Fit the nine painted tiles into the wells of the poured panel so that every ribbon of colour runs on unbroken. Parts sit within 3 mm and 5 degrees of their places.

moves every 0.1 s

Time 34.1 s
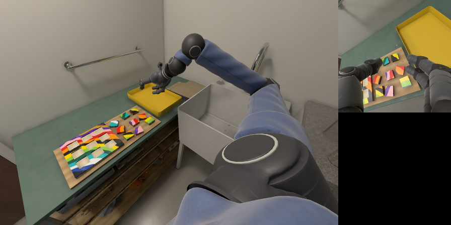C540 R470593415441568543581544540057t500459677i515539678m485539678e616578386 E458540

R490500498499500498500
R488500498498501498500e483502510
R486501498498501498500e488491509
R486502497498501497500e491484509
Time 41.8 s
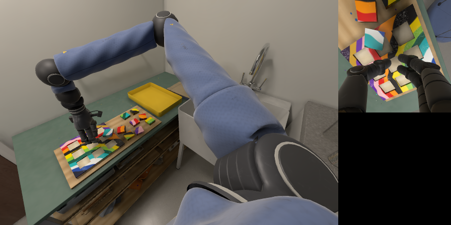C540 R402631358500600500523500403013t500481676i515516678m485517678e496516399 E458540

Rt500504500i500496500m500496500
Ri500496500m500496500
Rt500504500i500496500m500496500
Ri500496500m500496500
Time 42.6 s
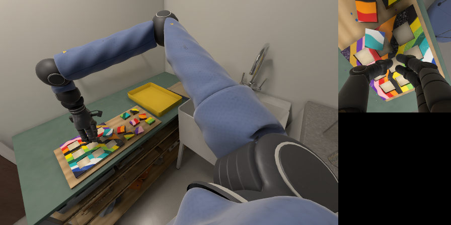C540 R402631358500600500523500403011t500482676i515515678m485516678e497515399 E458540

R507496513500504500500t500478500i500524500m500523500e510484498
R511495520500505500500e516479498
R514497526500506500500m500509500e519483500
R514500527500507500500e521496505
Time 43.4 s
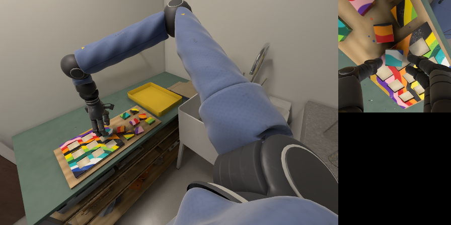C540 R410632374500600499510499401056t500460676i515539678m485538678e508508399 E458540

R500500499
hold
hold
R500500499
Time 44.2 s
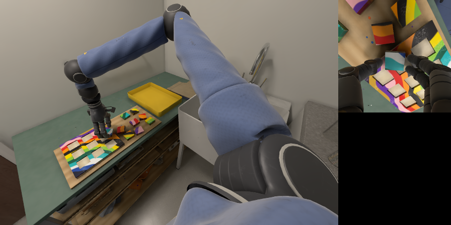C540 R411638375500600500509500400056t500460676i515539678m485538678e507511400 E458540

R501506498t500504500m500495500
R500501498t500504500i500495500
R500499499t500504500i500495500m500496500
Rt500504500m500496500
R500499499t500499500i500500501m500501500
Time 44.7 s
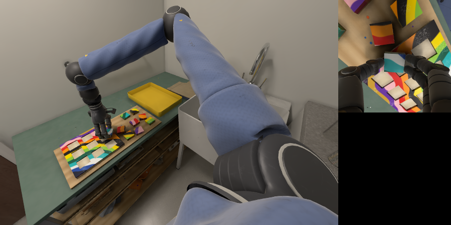C540 R411639375500600500509500400048t500463676i515534678m485534678e507513401 E458540

Rt500503500i500498500m500498500
Rt500507499i500495499m500495499
R500497499t500510498i500492498m500492498
R500494498
R499490497t500510497i500491498m500491498
R498487494500502500500
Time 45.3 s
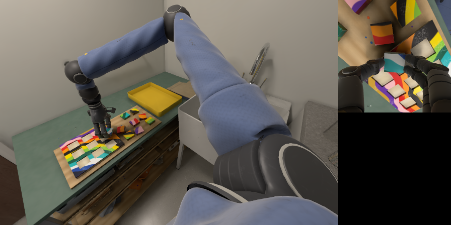C540 R410637374500600500509500400045t500465676i515533678m485533678e508512401 E458540

R495486485500508500500t500510498e493494496
R492487473500514500500e487495495
R488490461500520500500e479499494
R485493454500524499500
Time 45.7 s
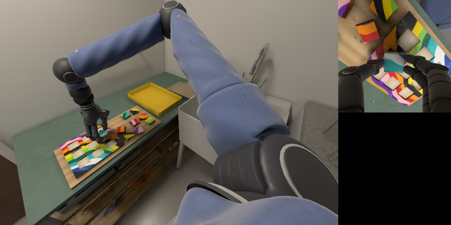C540 R407633364500600500489500401045t500465676i515533678m485533678e502509398 E458540

R483497451500526500500
R483500450500526500500e466505489
R484502451500526500500e464491482
R485504453499525500500e466492482
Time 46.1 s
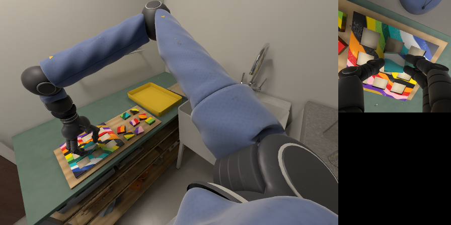C540 R400633343500600501451501413045t500465677i515533678m485533678e486508392 E458540

R488505461499520500500e473503488
R492506473499514500500e481510494
R495503485499508501500
R498501494500503501500
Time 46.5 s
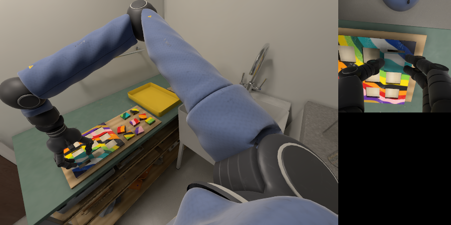C540 R396635331500600500433500426045t500465677i515533678m485533678e477509388 E458540

hold
hold
hold
R500504499
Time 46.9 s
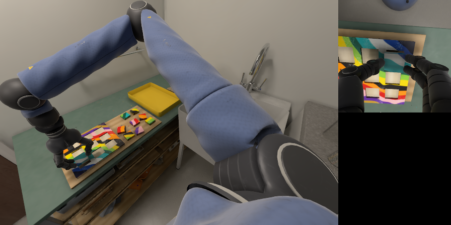C540 R395636330500600500432500427045t500465677i515533678m485533678e477510388 E458540

R500508499
R500508499
R499505498t500508498i500494499m500494499
R499502498t500503500i500498500m500498500
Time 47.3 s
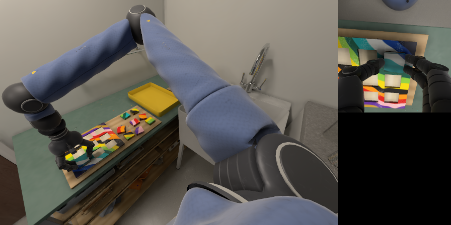C540 R395639330500600500432500426045t500465677i515533678m485533678e476512389 E458540

R500501499t500499500i500501500m500501500
Rt500498500i500502500m500502500
R500500499t500497500i500503500m500503500
Rt500496500i500504500m500504500
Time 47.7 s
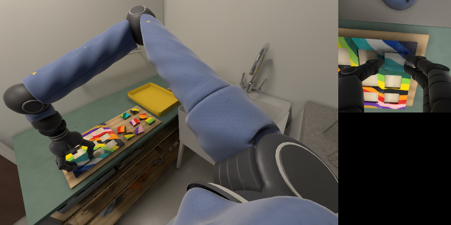C540 R395640330500600500432500426051t500462677i515535678m485535678e476513389 E458540

Rt500497500i500504500
Rm500503500
hold
hold
R500496499
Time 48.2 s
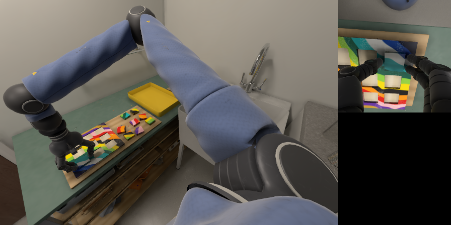C540 R395640330500600500432500426056t500460677i515539678m485538678e476513389 E458540

R500493499
R501490499
R504487502500498500500
R513485510500492500500
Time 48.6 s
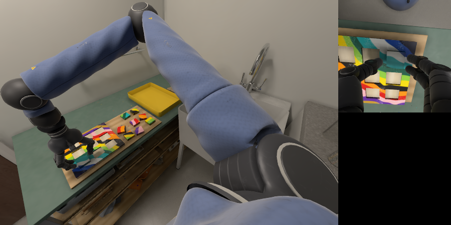C540 R397635332499600500435500424056t500460677i515539678m485539678e478511389 E458540

R523486519500486499500e530487510
R533489529500480499500e541487514
R539491535500475500500e551490517
R543494538500473500500e555494517
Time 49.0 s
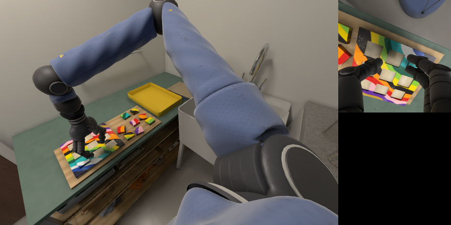C540 R410632343500600500458499409056t500460677i515539678m485539678e495505395 E458540

R543495538501472499500e554496515
R543497538501472499500e553497512
R542499537501473499500e554499511
R543500538501473499500e555504510
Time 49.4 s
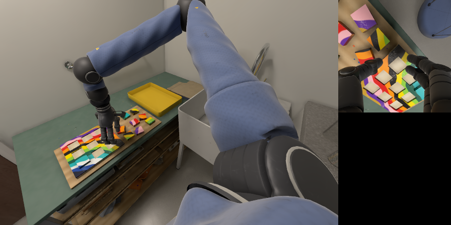C540 R431631362500600500504500400056t500460677i515539678m485539678e520503400 E458540

R543502538501473499500e553505507
R542507537500473499500e552508506
R539509535500474500500e549510504
R531510528501479500500e536509502
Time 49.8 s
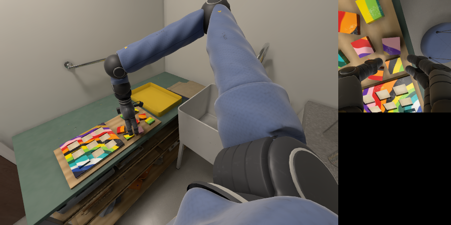C540 R449635378499600499542499409056t500460677i515539678m485539678e543506402 E458540

R523509519501485499500
R512506509501492499500
R504503503
R500501500
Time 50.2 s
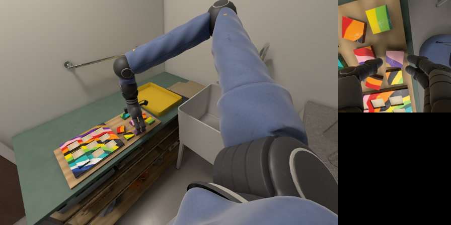C540 R453637382500600499552500414056t500460677i515539678m485539678e550508403 E458540

hold
hold
R500505498
R500512497
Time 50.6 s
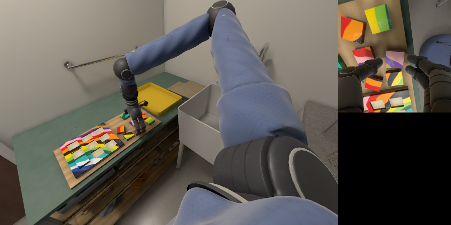C540 R453639382500600500552500414056t500460677i515539678m485539678e549509403 E458540

R500514498
R500511499t500505500i500495500m500496500
R500505498m500495500
R500502498t500505500i500495500
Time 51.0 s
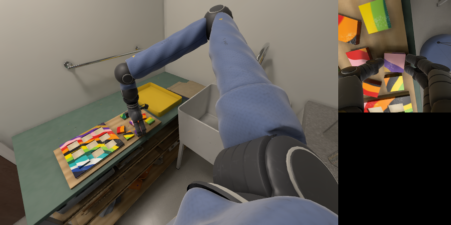C540 R454644382500600500552500414049t500464677i515535678m485535678e548512404 E458540

Rt500506500i500495500m500495500
Rt500501500i500499500m500499500
Rt500504499i500497499m500498499
Rt500507498i500494499m500495499
R500498499t500511497i500492498m500492498
R500494498
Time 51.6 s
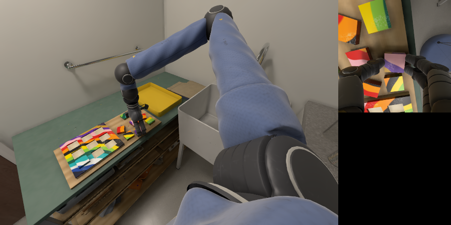C540 R454644382500600500552500414045t500466676i515534678m485534678e548512404 E458540

R500489498i500491498
R498484499500501500500e502492497
R494480499500504500500
R480478498500512500500
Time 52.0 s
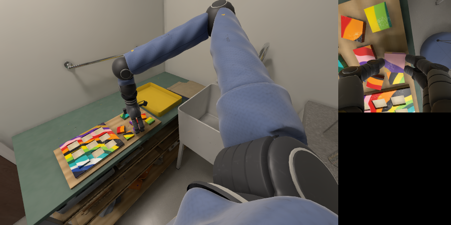C540 R451637382500600500547500412045t500466676i515533678m485534678e549509403 E458540

R466479498500521500500
R449484498500530500500e454493498
R438490497500537500500e442497497
R434495496500540500500e439504496
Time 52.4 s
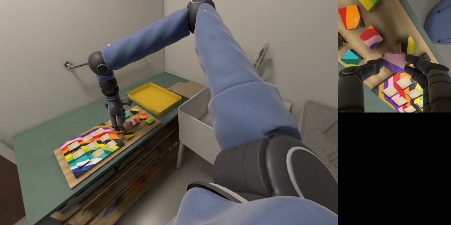C540 R428631382500600499500499400045t500466676i515533678m485534678e529505402 E458540

R435499496500541500500e441511496
R436503497501540501500e441515494
R439507497501538501500e445518493
R450508497501531501500e457518494
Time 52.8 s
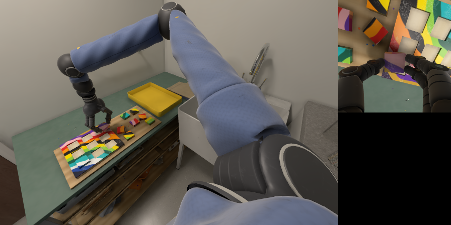C540 R401634381501600499444500417045t500466676i515533678m485534678e503510399 E458540

R465508498501523501500e469516495
R481505499500513501500
R494503500
R500500500
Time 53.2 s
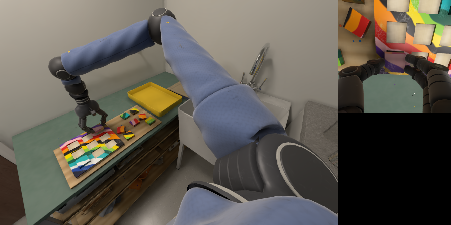C540 R394636381501600499431500427045t500466676i515533678m485534678e494514397 E458540

R501499499501500501500
hold
hold
R499502499
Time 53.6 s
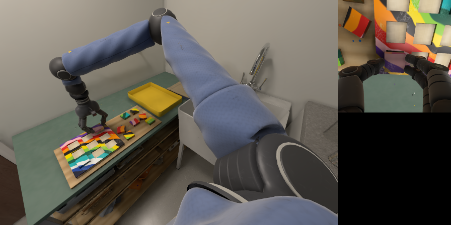C540 R394636381500600500431500427045t500466676i515533678m485534678e495514397 E458540

R499506499
R500506499
R500504499t500508498i500494499m500494499
R500502499t500503500i500498500m500498500
